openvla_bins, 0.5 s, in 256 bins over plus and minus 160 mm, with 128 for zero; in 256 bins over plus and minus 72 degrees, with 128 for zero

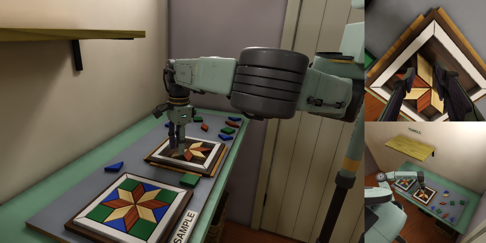R -12 81 749, -1 93 37, -39 -34 85, 37. Base. Camera 1164, 2 -93 -37

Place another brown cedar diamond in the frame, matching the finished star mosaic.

157 100 156 127 152 138 87 128 128 128
